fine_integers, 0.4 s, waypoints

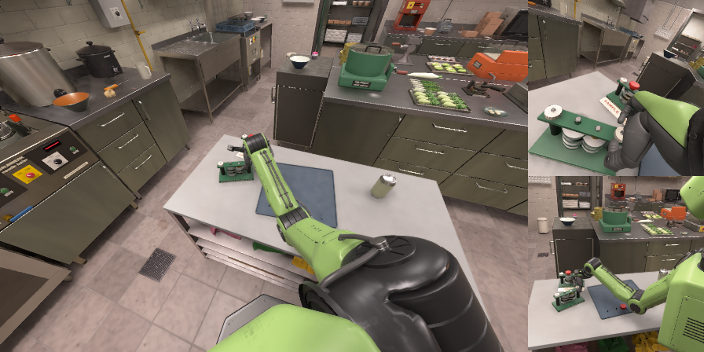R 661 -239 74, 11 19 -98, 86 -51 0, 20, tips 17 23 107, 17 71 108, 7 44 74, -10 40 66. Head -28 49. Camera 119 -37 633, 58 -31 -75, -48 -88 0
66097,-23934,7418,-26293,-14880,-2907,1961,1685,2281,10657,1670,7117,10771,663,4366,7436,-989,4035,6603,-4951,8473

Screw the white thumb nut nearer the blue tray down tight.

65698,-24316,7483,-25938,-16333,-1771,1931,1681,2303,10655,1654,7097,10764,664,4343,7406,-991,4020,6527,-4945,8471
